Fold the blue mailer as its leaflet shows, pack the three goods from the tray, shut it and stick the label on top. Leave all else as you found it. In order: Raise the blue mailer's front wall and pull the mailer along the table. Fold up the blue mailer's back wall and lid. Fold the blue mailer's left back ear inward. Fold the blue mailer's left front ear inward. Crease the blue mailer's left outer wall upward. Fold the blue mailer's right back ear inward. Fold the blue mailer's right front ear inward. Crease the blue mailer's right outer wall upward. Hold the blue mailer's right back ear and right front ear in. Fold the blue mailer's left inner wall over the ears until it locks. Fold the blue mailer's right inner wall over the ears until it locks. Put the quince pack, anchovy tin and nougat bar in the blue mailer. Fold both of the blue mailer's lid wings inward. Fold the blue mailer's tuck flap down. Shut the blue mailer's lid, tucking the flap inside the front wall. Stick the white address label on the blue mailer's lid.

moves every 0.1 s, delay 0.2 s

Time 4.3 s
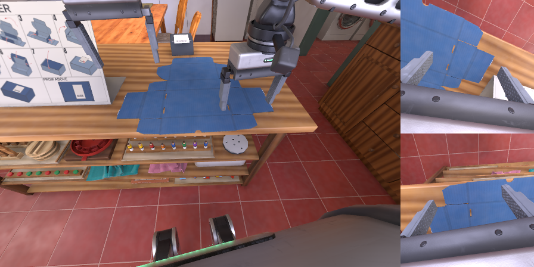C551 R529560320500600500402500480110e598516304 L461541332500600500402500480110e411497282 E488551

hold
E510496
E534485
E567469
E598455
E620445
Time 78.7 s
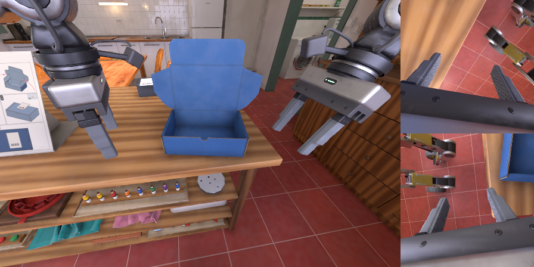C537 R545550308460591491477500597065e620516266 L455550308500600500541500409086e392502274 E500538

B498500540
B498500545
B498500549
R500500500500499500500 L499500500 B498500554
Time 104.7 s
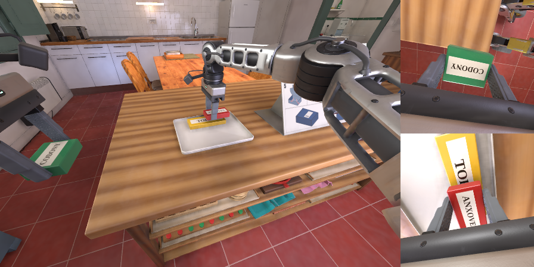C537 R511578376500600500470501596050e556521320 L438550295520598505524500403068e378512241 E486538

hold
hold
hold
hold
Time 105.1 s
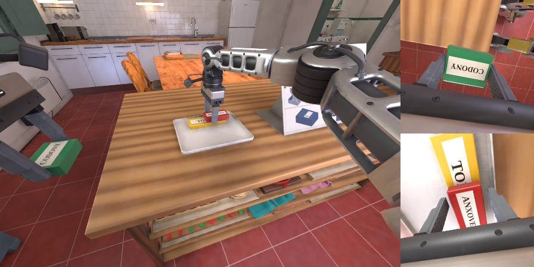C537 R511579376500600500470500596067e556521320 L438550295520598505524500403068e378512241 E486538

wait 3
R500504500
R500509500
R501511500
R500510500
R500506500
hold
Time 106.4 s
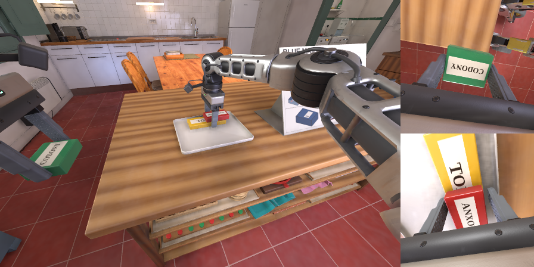C537 R511583376500600500470500596065e557523320 L438550295520598505524500403068e378512241 E486538

hold
R500500500500500500496
hold
R500500500500500500496
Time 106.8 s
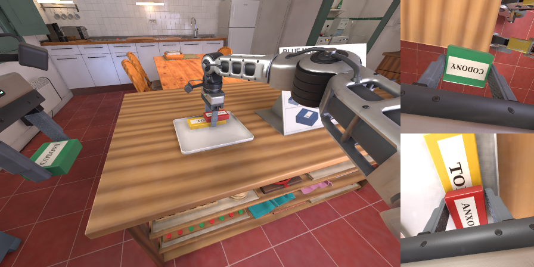C537 R511583376500600500470500596055e557523320 L438550295520598505524500403068e378512241 E486538

hold
R500500500500500500496
hold
R500499500
R500495500
R500488499
R500474496
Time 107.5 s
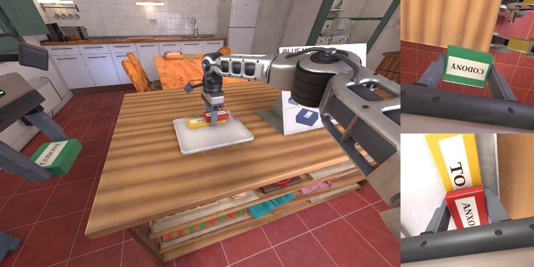C537 R511583376501600500470500596054e557523320 L438550295520598505524500403068e378512241 E486538

R502463492e506478495
R504461485e512476494 L500499499
R505465479e519479492
R506469473e523480491
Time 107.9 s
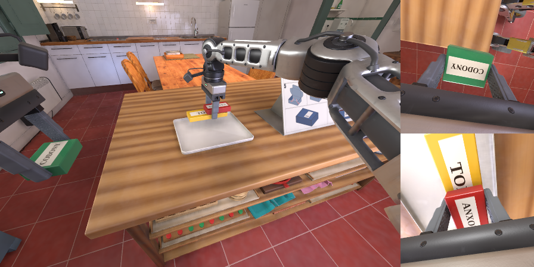C537 R512569373501600500470500596054e560515318 L438550295520598505524500403068e378512241 E486538

R508473469499501500500e525481489
R508477467
R508480465
R509483463500501500500
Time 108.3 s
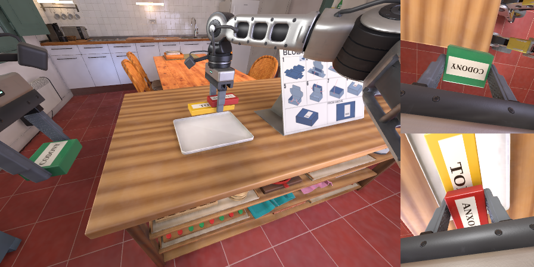C537 R515558360500600500471500596054e570507314 L438550295520598505524500403068e378512241 E486538

R509485462
R509487462499501500500
R509489461499501500500 L500500500
R509492461e522493485
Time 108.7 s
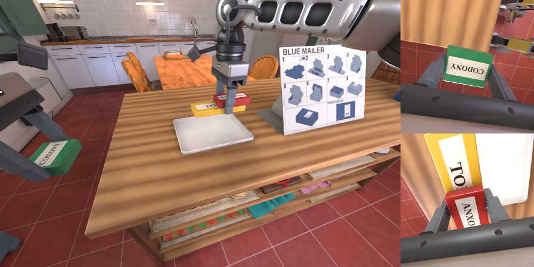C537 R519551343500600500472500596054e581503308 L438550295520598505524500403068e378512241 E486538

R509493461500501500500
R509495462499502500500
R508498464
R507502471499501500500
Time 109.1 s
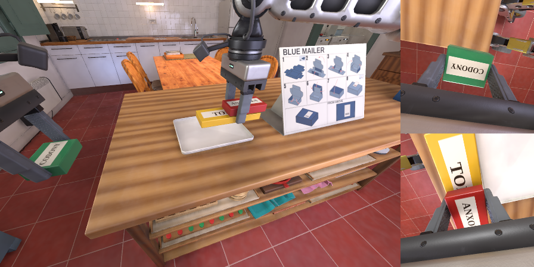C537 R523548327500600500474500597054e590501302 L438550295520598505524500403068e378512241 E486538

R505504479500502500500
R502503489
R500501496
hold
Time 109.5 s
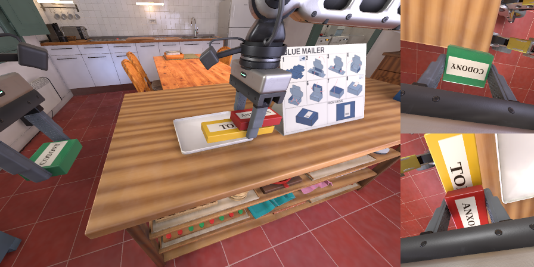C537 R525550317500600500476500597054e595502299 L438550295520598505524500403068e378512241 E486538

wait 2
B499500503
B496500508
R500499500 B493500515
B491500521
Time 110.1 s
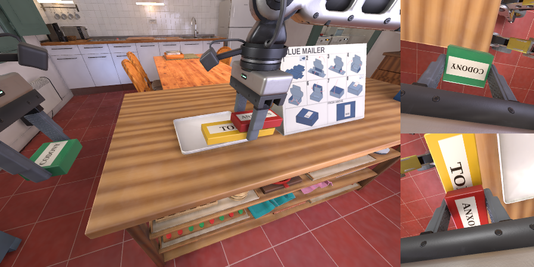C537 R525550317500600500476500597054e594502299 L438550295520598505524500403068e378512240 E486538

B489500527
B486499533
B484499538
L500499499 B482499544
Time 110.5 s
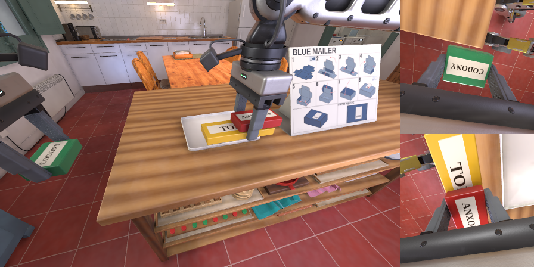C537 R525550317500600500476500597054e594502300 L438550295520598505524500403068e378512238 E486538

R499499500 L499500499 B480499549
B477499554
B475499558
B473499562
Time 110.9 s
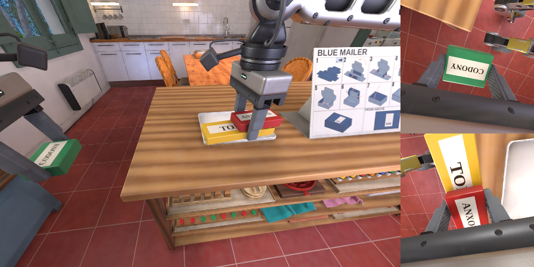C537 R525550317500600500476500597054e593502300 L438550295520598505524500403068e378512237 E486538

B472498567
B471498571
R500499500 B469498574
B468498576
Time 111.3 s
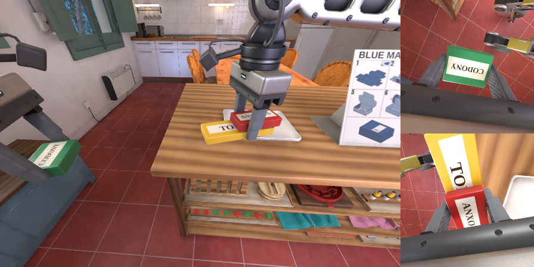C537 R525550317500600500476500597054e593502300 L437550295520598505524500403068e378512236 E486538

B467498579
L500499500 B466497581
B465497583
B465497584
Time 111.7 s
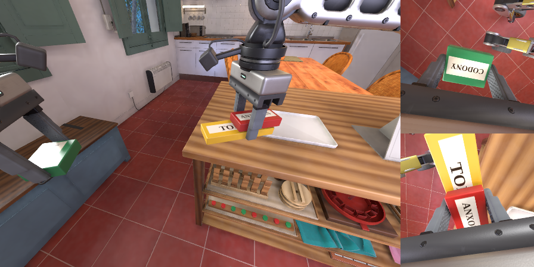C537 R525550317500600500476500597054e592502300 L437550295520598505524500403068e378512235 E486538

B465497584
B464497585
B464498585
B465498584
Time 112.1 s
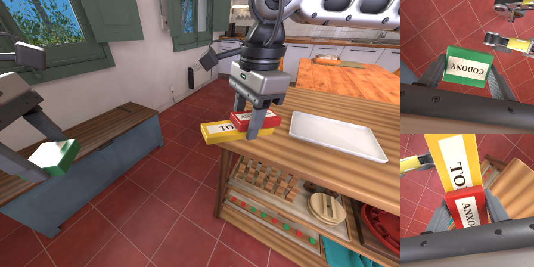C537 R525550317500600500476500597054e592502300 L437550295520598505524500403068e378512235 E486538

B465497583
B466497582
B467497580
B468498577
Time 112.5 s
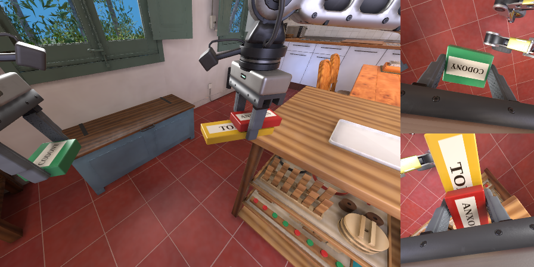C537 R525550317500600500476500597054e592502300 L437550295520598505524500403068e378512235 E486538

B468498575
B470498572
B471498568
B473498564
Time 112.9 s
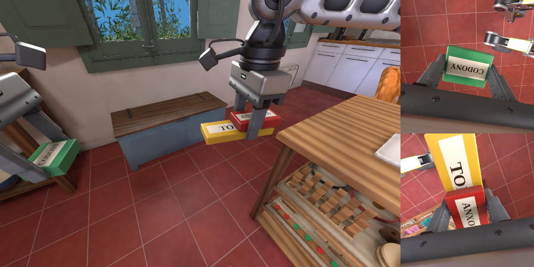C537 R525550317500600500476500597054e593502300 L437550295520598506524501403068e378512236 E486538

B475499560
B477499556
B479499551
B481499545
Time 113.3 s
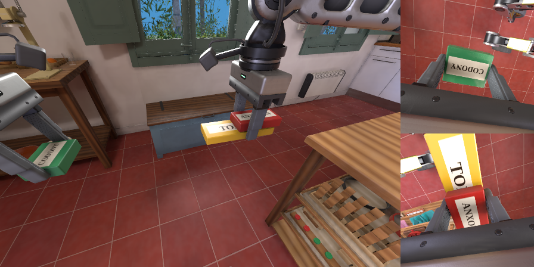C537 R525550317500600500476500597054e593502300 L437550295520598506524501403068e378512237 E486538

B483499540
B485500535
L501500500 B488500529
B490500523
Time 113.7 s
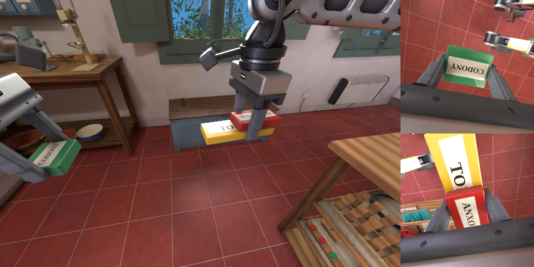C537 R525550317500600500476500597054e593502300 L437550295520598505524501403068e378512239 E486538

R501500500 B493500517
B495500511
R501499500 L500500501 B498500505
B498500501
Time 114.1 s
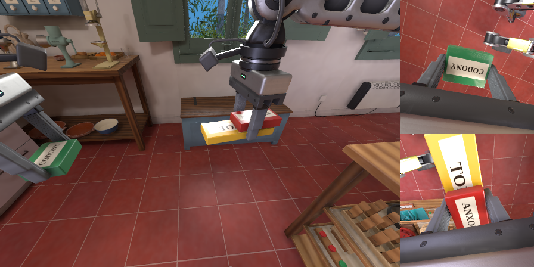C537 R525550317500600500476500597054e594502299 L438550295520598506524501403068e378512240 E486538

B495500500
B489500500
B483500500
B478500500
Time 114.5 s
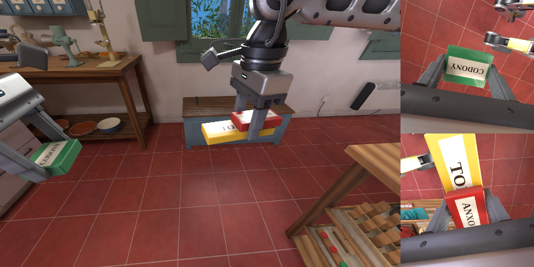C537 R525550317500600500476500597054e595502298 L438550295520598505524500403068e378512240 E486538

B474500500
B470500500
B465500500
B461500500
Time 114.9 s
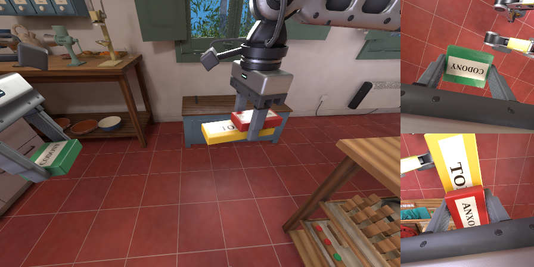C537 R525550317500600500476500597054e595502297 L438550295520598505524500403068e379512239 E486538

B457500500
B453500501
B449500501
B445500500
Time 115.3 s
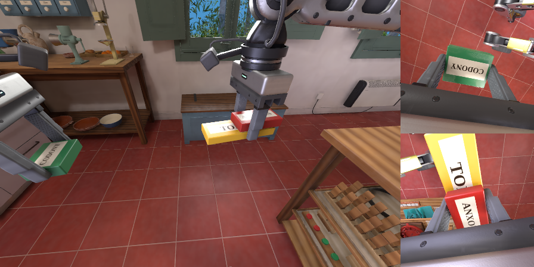C537 R525550317500600500476500597054e595502296 L438550295520598505524500403068e379512238 E486538

B442500500
B439500500
B436500500
B434500500
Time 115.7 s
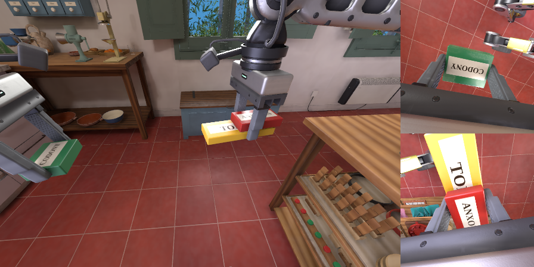C537 R525550317500600500476500597054e595502296 L438550295520598505524500403068e379512238 E486538

B432500500
B430500500
B428500501
B427500501
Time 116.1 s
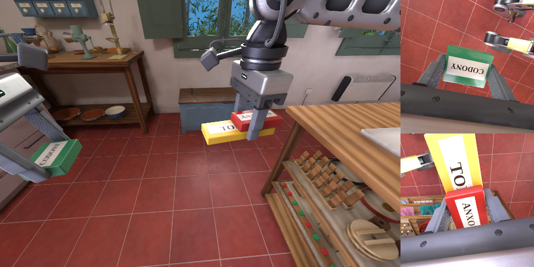C537 R525550317500600500476500597054e596502295 L438550295520598505524500403068e379512237 E486538

B426500500
B426500500
B426500500
B426500500
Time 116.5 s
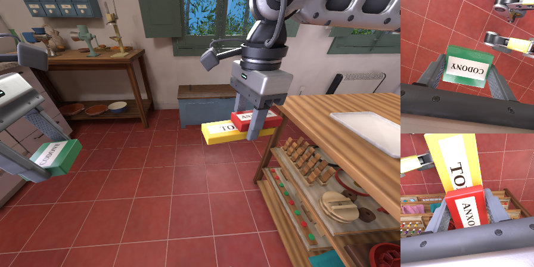C537 R525550317500600500476500597054e596502295 L438550295520598505524500403068e379512237 E486538

B426500500
B426500501
B428500501
B430500500
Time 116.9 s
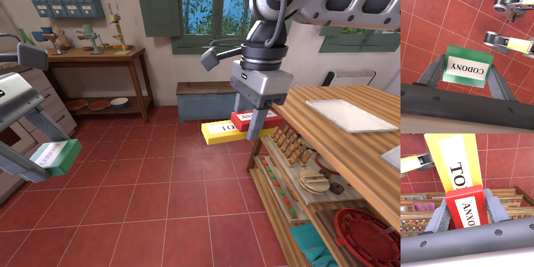C537 R525550317500600500476500597054e596502295 L438550295520598505524500403068e379512237 E486538

B432500500
B433500500
B435500500
B438500500
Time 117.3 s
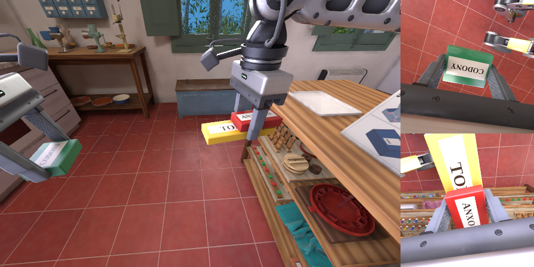C537 R525550317500600500476500597054e595502296 L438550295520598505524500403068e379512238 E486538

B442500501
B445500501
B449500500
B452500500
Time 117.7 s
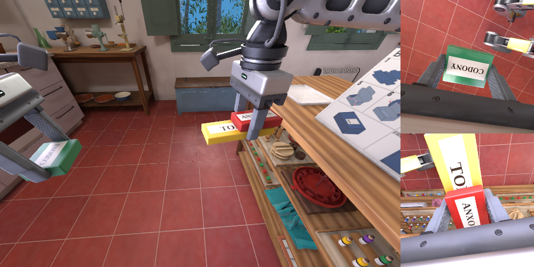C537 R525550317500600500476500597054e595502296 L438550295520598505524501403068e379512238 E486538

B456500500
B460500500
B464500500
B469500500
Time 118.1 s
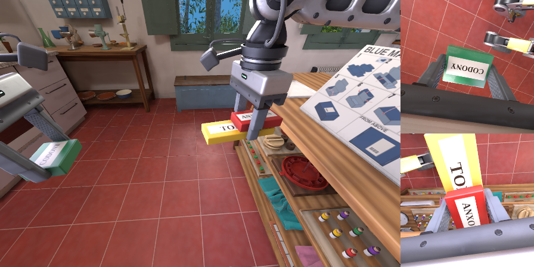C537 R525550317500600500476500597054e595502297 L438550295520598506524501403068e379512239 E486538

B474500500
B479500500
B483500500
B488500500
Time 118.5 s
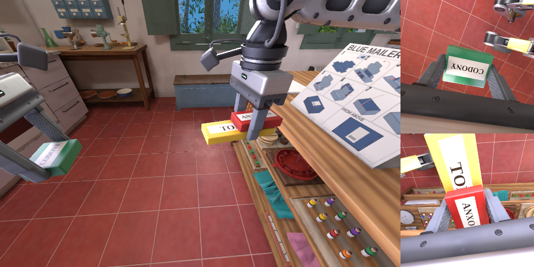C537 R525550317500600500476500597054e595502298 L438550295520598505524501403068e378512240 E486538

B493500500
hold
B500500497
B500500491
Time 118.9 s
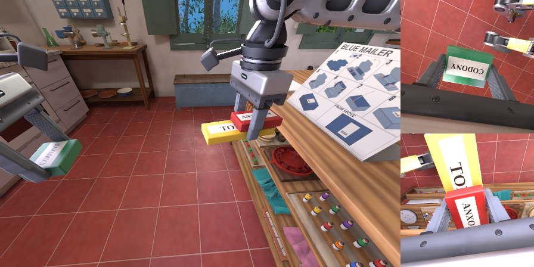C537 R525550317500600500476500597054e595502299 L438550295520598505524501403068e378512241 E486538

B500500484
B499500479
B499500474
L501499500 B500500468
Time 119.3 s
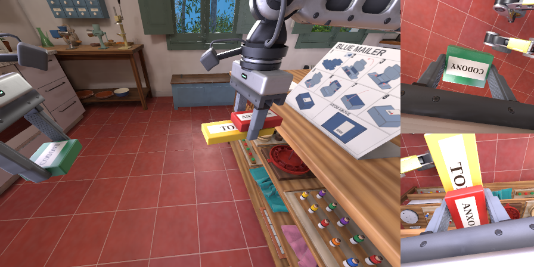C537 R525550317500600500476500597054e595502298 L438550295520598505524500403068e378512242 E486538

B500500462
B500500457
B500500453
B500500448
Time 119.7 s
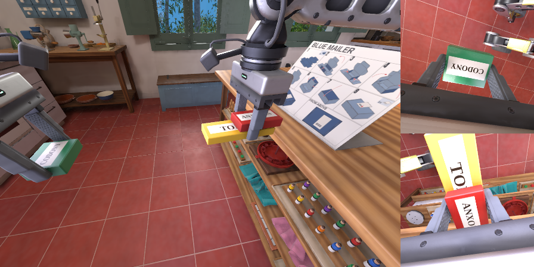C537 R525550317500600500476500597054e596502297 L438550295520598505524500403068e379511243 E486538

R501499500 B499500443
B499500439
B500500435
B500500431
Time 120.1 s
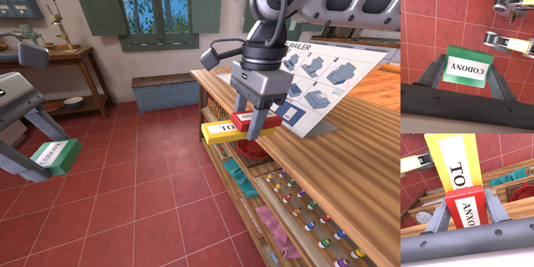C537 R525550317500600500476500597054e597502297 L438550295520598505524500403068e379511244 E486538

L500500501 B500500428
B499500425
B499500423
B500500420
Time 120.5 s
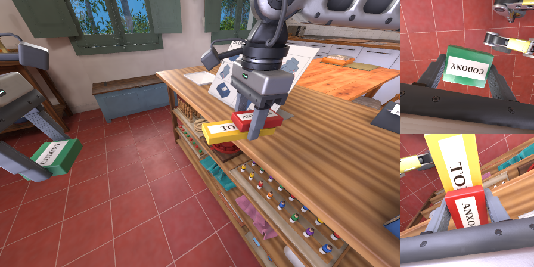C537 R525550317500600500476500597054e597502296 L438550295520598505524500403068e379511245 E486538

B500500418
B500500417
B499500416
B499500415
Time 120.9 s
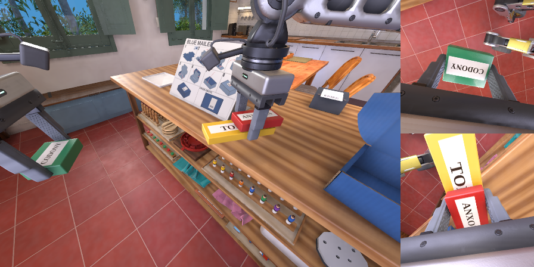C537 R525550317500600500476500597054e597502296 L438550295520598505524500403068e379511245 E486538

B500500415
B500500415
B500500415
B499500416
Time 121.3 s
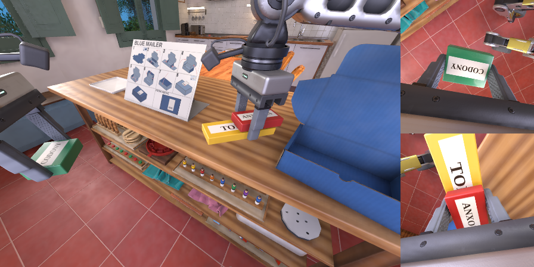C537 R525550317500600500476500597054e597502296 L438550295520598505524500403068e379511246 E486538

B499500417
B499500419
B500500421
B500500423
